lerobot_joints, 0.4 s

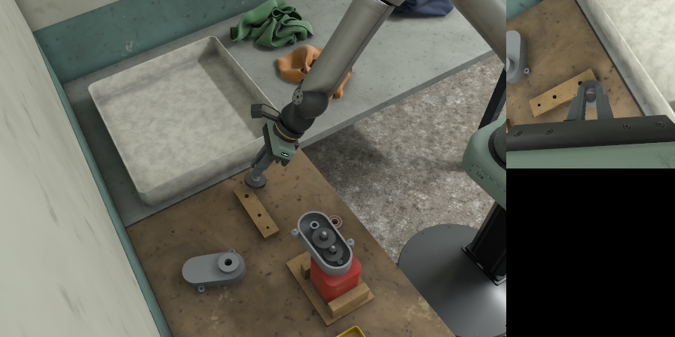R joints 62 44 34 112 53 -7 105, 555 -312 86, 58 -14 -81, -37 -92 -11, 14. Torso joints 539. Camera 831 335 987, -23 -57 -79, -87 48 -9
{"j1.pos": 62.4, "j2.pos": 44.4, "j3.pos": 33.5, "j4.pos": 111.6, "j5.pos": 53.4, "j6.pos": -6.8, "j7.pos": 105.2, "grip.pos": 13, "t1.pos": 539.2}

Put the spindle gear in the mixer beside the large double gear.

{"j1.pos": 35.9, "j2.pos": 28.4, "j3.pos": 6.8, "j4.pos": 115.1, "j5.pos": 53.1, "j6.pos": 10.4, "j7.pos": 115.2, "grip.pos": 0, "t1.pos": 539.6}
